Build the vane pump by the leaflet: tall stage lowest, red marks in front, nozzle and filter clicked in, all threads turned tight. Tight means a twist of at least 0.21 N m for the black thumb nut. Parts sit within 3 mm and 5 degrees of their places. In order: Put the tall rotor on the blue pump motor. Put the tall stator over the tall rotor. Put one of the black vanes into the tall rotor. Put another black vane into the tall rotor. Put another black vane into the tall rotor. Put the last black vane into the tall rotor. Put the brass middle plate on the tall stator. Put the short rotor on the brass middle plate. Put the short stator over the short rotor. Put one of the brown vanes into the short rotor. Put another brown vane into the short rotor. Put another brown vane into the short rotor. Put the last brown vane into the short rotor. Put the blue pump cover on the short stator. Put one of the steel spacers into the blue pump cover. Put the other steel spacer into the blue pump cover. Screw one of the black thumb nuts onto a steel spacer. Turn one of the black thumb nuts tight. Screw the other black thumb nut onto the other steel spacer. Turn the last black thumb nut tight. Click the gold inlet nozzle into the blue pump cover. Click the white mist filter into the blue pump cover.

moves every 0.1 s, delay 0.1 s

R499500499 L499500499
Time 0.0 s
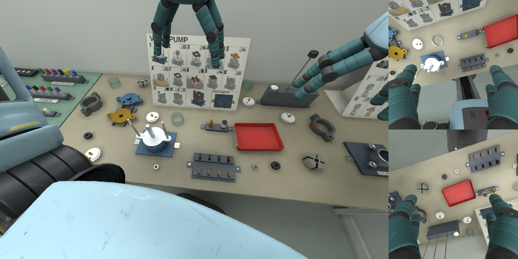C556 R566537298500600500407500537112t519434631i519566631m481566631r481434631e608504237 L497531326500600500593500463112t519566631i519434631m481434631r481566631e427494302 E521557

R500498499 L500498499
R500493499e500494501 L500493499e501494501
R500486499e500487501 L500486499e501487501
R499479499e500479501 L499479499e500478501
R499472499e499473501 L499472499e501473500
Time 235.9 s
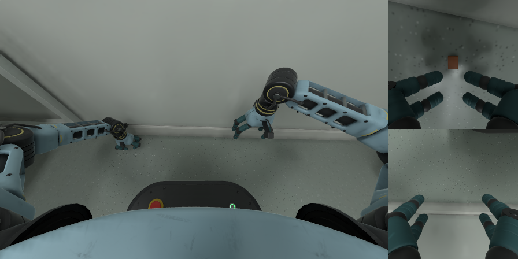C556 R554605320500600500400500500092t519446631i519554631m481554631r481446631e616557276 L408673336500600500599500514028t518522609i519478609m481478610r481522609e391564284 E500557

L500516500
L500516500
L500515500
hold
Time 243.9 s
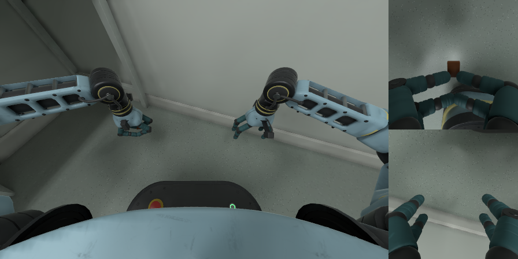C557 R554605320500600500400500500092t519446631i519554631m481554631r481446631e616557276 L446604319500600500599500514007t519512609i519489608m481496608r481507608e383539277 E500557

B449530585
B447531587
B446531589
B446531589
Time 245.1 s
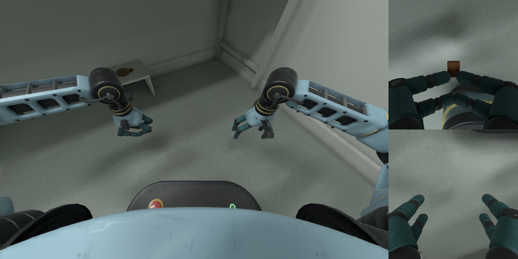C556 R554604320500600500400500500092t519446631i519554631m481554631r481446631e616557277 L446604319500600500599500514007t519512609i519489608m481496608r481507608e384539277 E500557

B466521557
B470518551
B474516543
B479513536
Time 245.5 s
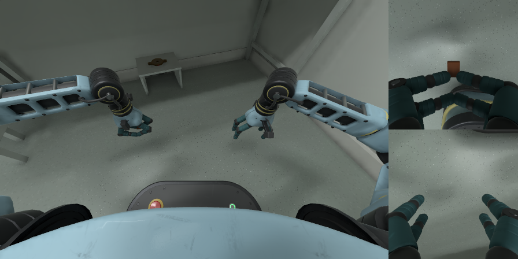C556 R554604320500600500400500500092t519446631i519554631m481554631r481446631e616557277 L446604320500600500599500514007t519512609i519489608m481496608r481507608e384539277 E500557

Lt500495497i500507496 B484511527
B489508519
B494505511
hold
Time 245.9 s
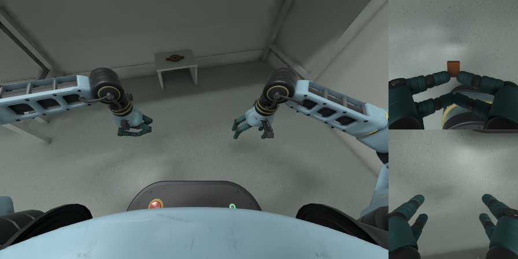C556 R554604320500600500400500500092t519446631i519554631m481554631r481446631e616557277 L446604320500600500599500514007t519511609i519489609m481496608r481507608e384539277 E500557

hold
hold
hold
hold
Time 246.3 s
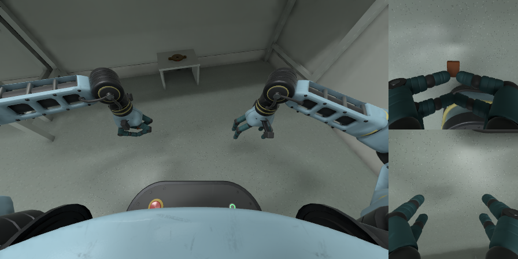C556 R554605320500600500400500500092t519446631i519554631m481554631r481446631e616557277 L446604319500600500599500514007t519511609i519488609m481496608r481507608e383539277 E500557

R500498500 L500498500
R500495500e500496500 L500495500e500495500
R500490500e500491500 L500490500e500491500
R500485499e500485500 L500485500e500485500
R500481499e500481500 L500481499e500481500
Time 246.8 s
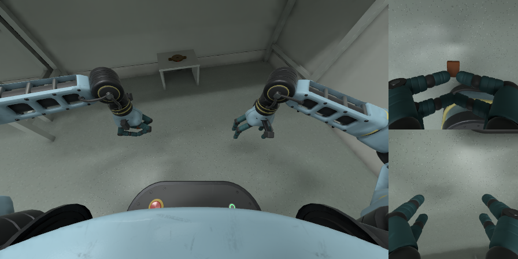C556 R554604320500600500400500500092t519446631i519554631m481554631r481446631e616558277 L446604320500600500599500514007t519511609i519488609m481496608r481507608e383539277 E500557

R500476499e500477500 L500476499e500477500
R500471500e500474501 L500471499e500474500
R500468500e499473501 L500468500e500473500
R500467500e499471501 L500467500e500471500
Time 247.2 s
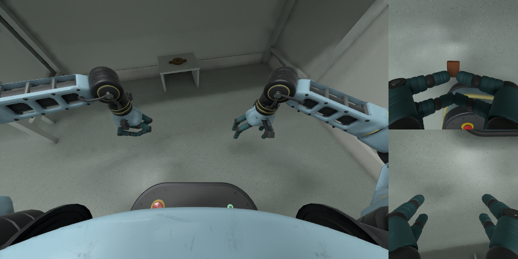C556 R554604320500600500400500500092t519446631i519554631m481554631r481446631e616558277 L446603319500600500599500514007t519511609i519488609m481496608r481507608e383539277 E500557

R500467500e500470501 L500467500e500469501
R500469500e500470500 L500469500e500470500
R500470500e500470500 L500470500e500470500
R500471500e500470500 L500471500t500496497i500508494e500471500
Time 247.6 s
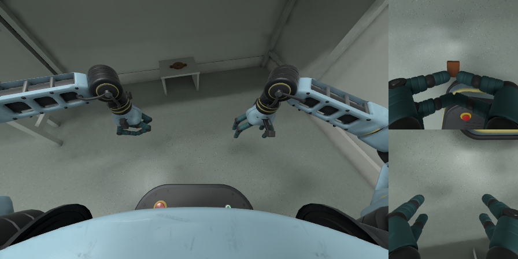C556 R554603320500600500400500500092t519446631i519554631m481554631r481446631e616558277 L446602319500600500599500514007t519511609i519488609m481496608r481507608e383539277 E500557

R500470499e500471500 L500470499e500471500
R500471499e500472500 L500471499e500471500
R500471499e500472500 L500472499e500472500
R500473500e500472500 L500473500e500472501
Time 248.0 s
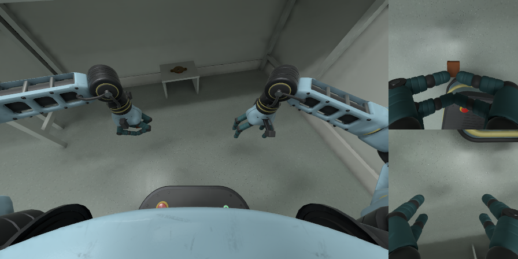C556 R554603320500600500400500500092t519446631i519554631m481554631r481446631e616558277 L446602319500600500599500514007t519511609i519488609m481496608r481507608e383539277 E500557

R500471500e500471500 L500471500e500471501
R500469500e500469500 L500469500e500469501
R500467500e500468501 L500467499e500468500
R500470499e500471501 L500469499e500470500
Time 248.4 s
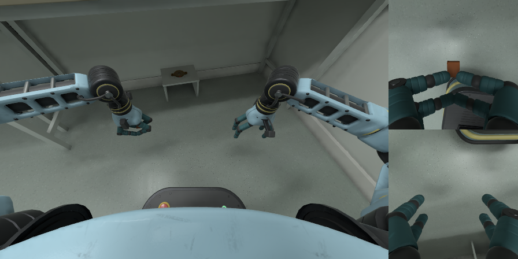C556 R554603320500600500400500500092t519446631i519554631m481554631r481446631e616558277 L446603319500600500599500514007t519511609i519488609m481496608r481507608e383540277 E500557

R500473499e500474501 L500472499e500474500
R500475499e500477500 L500475500e500477501
R500474500e499475500 L500475500e500475501
R500471500e499472500 L500472500e500472501
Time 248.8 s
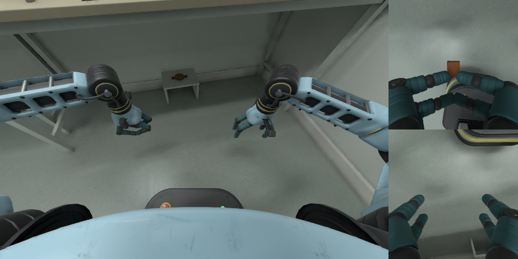C556 R554602320500600500400500500092t519446631i519554631m481554631r481446631e616557277 L446602319500600500599500514007t519511609i519488609m481496608r481507608e383539277 E500557

R500469500e500469500 L500469499e500469500
R500469499e500469500 L500468499e500469500
R500470499e500470500 L500470499e500469500
R500470499e500470500 L500470500e500470501
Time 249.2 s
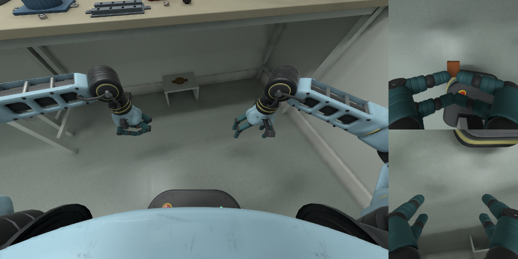C556 R554603320500600500400500500092t519446631i519554631m481554631r481446631e616558277 L446602319500600500599500514007t519511609i519488609m481496608r481507608e383540277 E500557

R500469500e500470501 L500469500e500469501
R500470500e500471501 L500470500e500470501
R500471500e500472501 L500471499e500472500
R500473499e500474500 L500473499e500474500
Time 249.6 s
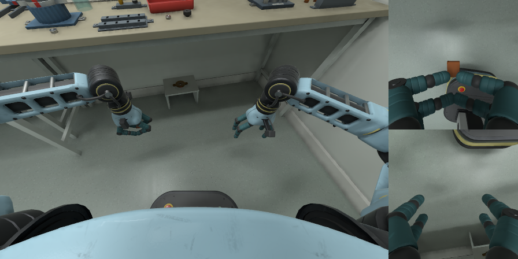C556 R554603320500600500400500500092t519446631i519554631m481554631r481446631e616558277 L446602319500600500599500514007t519511609i519488609m481496608r481507608e383539277 E500557

R500473499e500474500 L500473499e500474500
R500473499e500474500 L500474499e500474501
R500472499e500472500 L500472500e500472501
R500471500e499471500 L500471500e500471501
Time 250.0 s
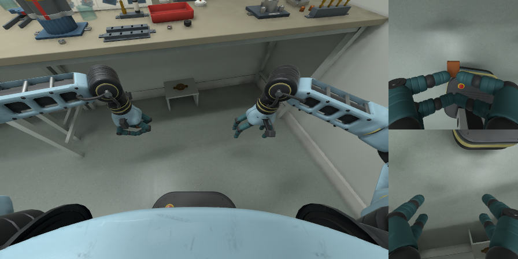C556 R554603320500600500400500500092t519446631i519554631m481554631r481446631e616558277 L446602319500600500599500514007t519511609i519488609m481496608r481507608e383539277 E500557

R500469500e499469501 L500468500e500469501
R500468500e500468501 L500467499e500468500
R500470499e500471501 L500470499e500470500
R500474499e500474500 L500474499e500474500
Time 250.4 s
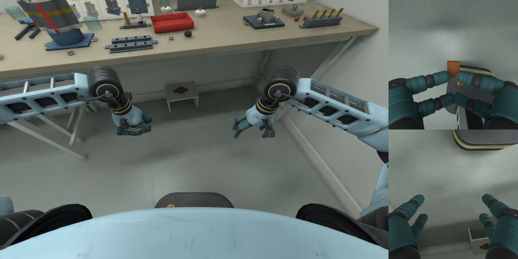C556 R554603320500600500400500500092t519446631i519554631m481554631r481446631e616558277 L446602319500600500599500514007t519511609i519488609m481496608r481507608e383540277 E500557

R500475499e500475500 L500476499e500474501
R500477499e500474500 L500477499e500474502
R500479499e500476500 L500479499e500475502
R500484499e500481500 L500483499e501481502
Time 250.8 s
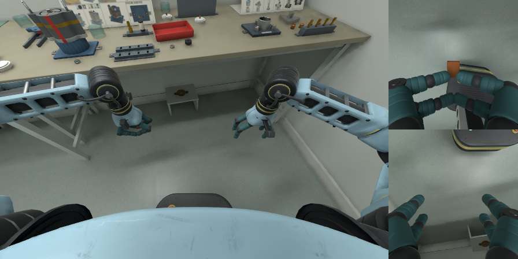C556 R554604320500600500400500500092t519446631i519554631m481554631r481446631e616558276 L446603319500600500599500514007t519511609i519488609m481496608r481507608e383540277 E500557

R500488499e500488500 L500488500e500487501
hold
hold
hold
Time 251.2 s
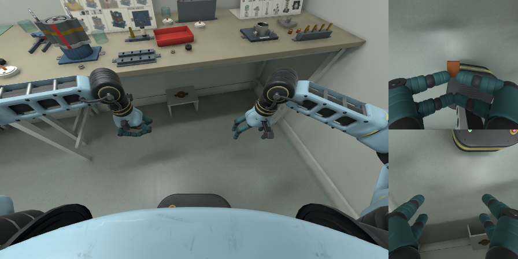C556 R554605320500600500400500500092t519446631i519554631m481554631r481446631e616557276 L446604319500600500599500514007t519511609i519488609m481496608r481507608e383539277 E500557

hold
L500499499
R500498500 L500498499
R500495500e500496501 L500495499e500496500
R500491500e500491501 L500491499e500492501
R500486499e500486500 L500486499e500486501
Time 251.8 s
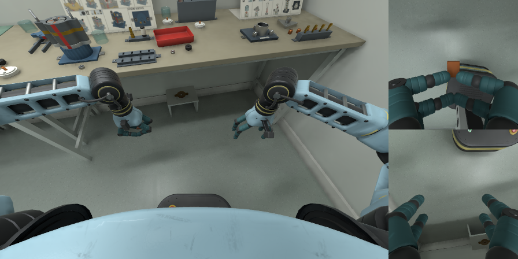C556 R554604320500600500400500500092t519446631i519554631m481554631r481446631e616557276 L446604319500600500599500514007t519511609i519488609m481496608r481507608e383539277 E500557

R500482499e500482500 L500481499e500482501
R500477499e500477500 L500477499e500477501
R500472499e500473500 L500472499e501472501
R500467499e500469501 L500468499e500469501
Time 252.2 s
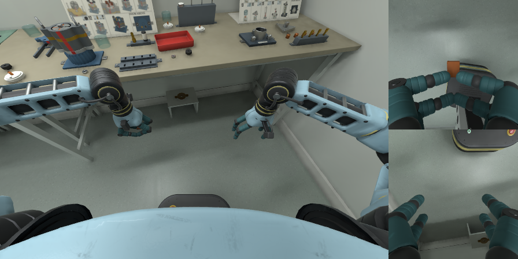C556 R554605320500600500400500500092t519446631i519554631m481554631r481446631e616558276 L446604319500600500599500514007t519511609i519488609m481496608r481507608e383540277 E500557

R500463499e500467501 L500463499e500467500
R500462499e500467501 L500462499e500467500
R500464499e500468501 L500463500e500467500
R500468499e500470501 L500468500e501470501
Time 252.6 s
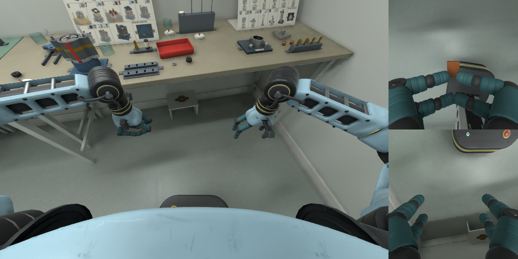C556 R554603320500600500400500500092t519446631i519554631m481554631r481446631e616558276 L446603319500600500599500514007t519511609i519488609m481496608r481507608e383540277 E500557

R500471500e499473501 L500471500e501473501
R500471500e499473501 L500472499e500473501
R500470500e499471501 L500470499e500471501
R500469499e500469500 L500469499e500469501
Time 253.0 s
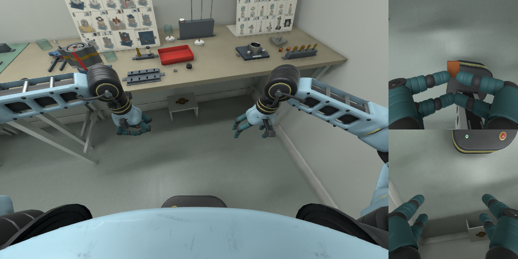C556 R554603320500600500400500500092t519446631i519554631m481554631r481446631e616558276 L446602319500600500599500514007t519511609i519488609m481496608r481507608e383540277 E500557

R500468499e500468500 L500468499e500467501
R500467499e500467500 L500467499e501467501
R500467499e500467501 L500466499e501467501
R500470499e500470501 L500469499e501470501
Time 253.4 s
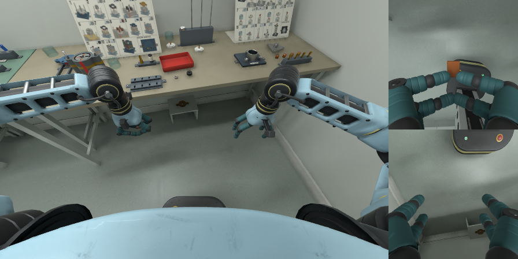C556 R554603320500600500400500500092t519446631i519554631m481554631r481446631e616558276 L446603319500600500599500514007t519511609i519488609m481496608r481507608e383540277 E500557

R500473499e500473501 L500473499e500473501
R500473499e499474500 L500474499e500474501
R500471499e499472500 L500471499e500472501
R500468499e499470501 L500468499e500469501
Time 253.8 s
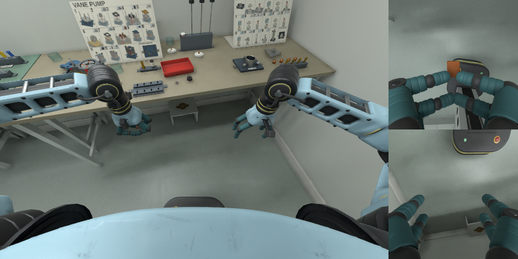C556 R554603320500600500400500500092t519446631i519554631m481554631r481446631e616558276 L446602319500600500599500514007t519511609i519488609m481496608r481507608e383539277 E500557

R500468499e500469501 L500468499e501468501
R500471499e500472501 L500471499e501471501
R500474499e500475501 L500474499e501474501
R500476500e499477500 L500476499e500477501
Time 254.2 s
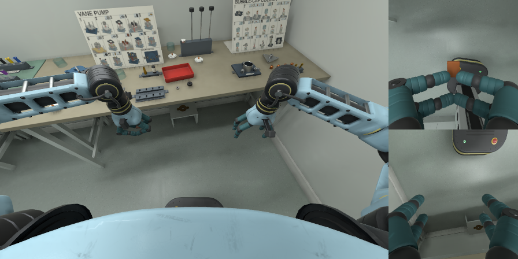C556 R554602320500600500400500500092t519446631i519554631m481554631r481446631e616557276 L446602319500600500599500514007t519511609i519488609m481496608r481507608e383539277 E500557

R500474499e499474500 L500474499e500475501
R500471499e499471500 L500471499e500472501
R500468499e500468500 L500468499e500468501
R500468499e500468501 L500467499e501467501
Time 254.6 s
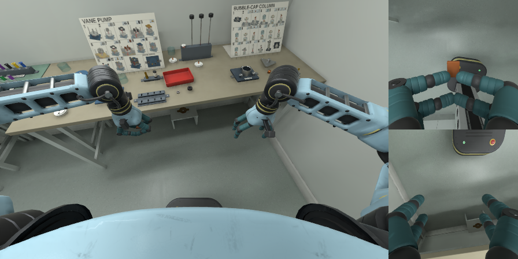C556 R554603320500600500400500500092t519446631i519554631m481554631r481446631e616558276 L446603319500600500599500514007t519511609i519488609m481496608r481507608e383540277 E500557

R500470499e500471501 L500470499e501470501
R500473499e500474501 L500473499e501473501
R500474499e499476501 L500475499e500476501
R500473499e499474500 L500473499e500474501
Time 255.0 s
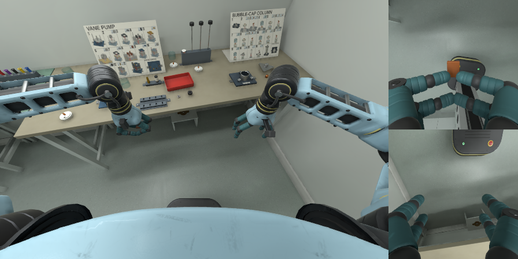C556 R554603320500600500400500500092t519446631i519554631m481554631r481446631e616557276 L446602319500600500599500514007t519511609i519488609m481496608r481507608e383539277 E500557

R500471499e499471500 L500471499e500471501
R500468499e500469501 L500468499e501468501
R500471499e500471501 L500471499e501471501
R500473499e500474501 L500473499e501474501
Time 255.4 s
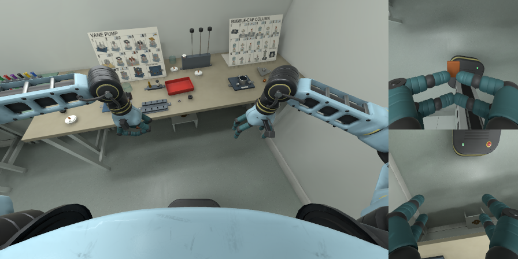C556 R554603320500600500400500500092t519446631i519554631m481554631r481446631e616558276 L446602319500600500599500514007t519511609i519488609m481496608r481507608e383539277 E500557

R500476499e499476500 L500476499e500476501
R500476499e499475500 L500476499e500475501
R500477499e500474500 L500477499e501473502
R500480499e500477500 L500480499e501476501
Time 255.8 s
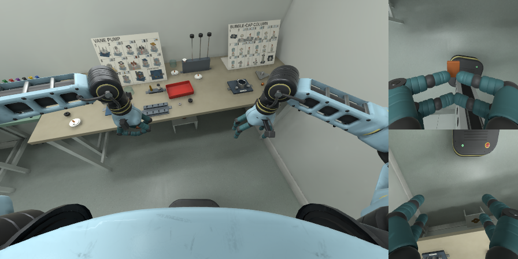C556 R554603320500600500400500500092t519446631i519554631m481554631r481446631e616558276 L446603319500600500599500514007t519511609i519488609m481496608r481507608e383540277 E500557

R500485499e500483500 L500485499t500496498i501508493e501482501
R501490499e500488500 L500489499
R500494499e500494500
hold
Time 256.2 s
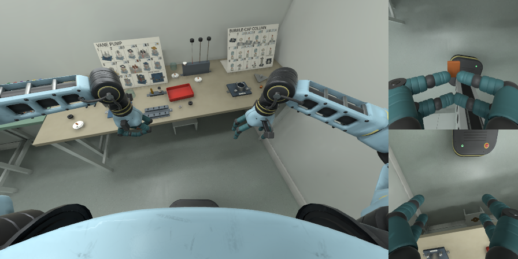C556 R554604320500600500400500500092t519446631i519554631m481554631r481446631e616557276 L446604319500600500599500514007t519512610i519489608m481496608r481507608e383539277 E500557

hold
L500499499t500495496i501506496
hold
hold
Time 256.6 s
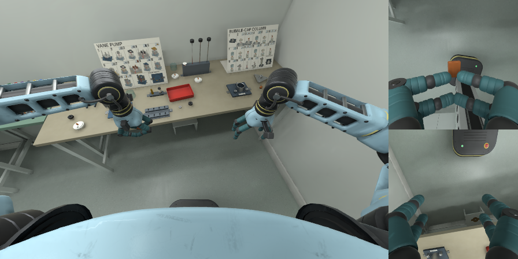C556 R554605320500600500400500500092t519446631i519554631m481554631r481446631e616557276 L446604319500600500599500514007t519512610i519490607m481496608r481507608e383539277 E500557

B501501500
Li501505498 B503505500
B507511500
R499499500 B512519500
